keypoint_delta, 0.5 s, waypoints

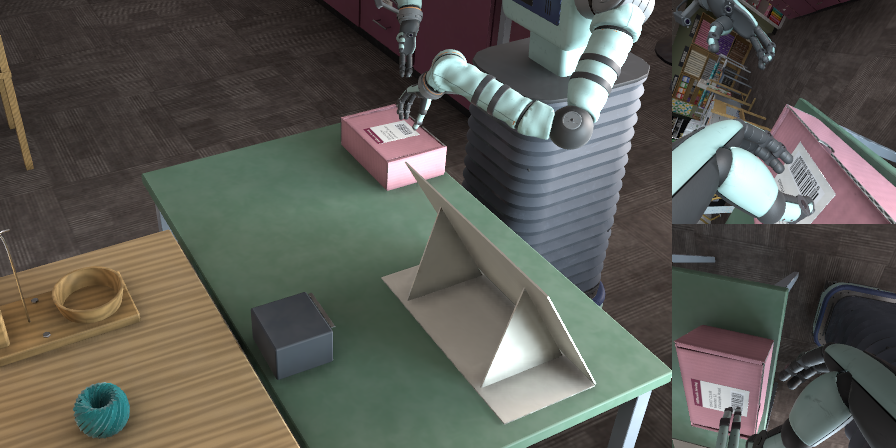R 166 929 1947, -14 18 -97, 15 98 16, 60, tips 13 3 104, 18 75 106, 3 76 105. L 175 996 1771, -23 97 -6, 44 4 -90, 36, tips 13 -15 105, 18 -64 105, 3 -63 105. Base. Camera 1901, 0 59 81, 100 0 0

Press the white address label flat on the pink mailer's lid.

R500500501501505500500496499t500501500i500500500m500500500 L496521507500501500496498508t500500500i500500500m500500500 B500500500
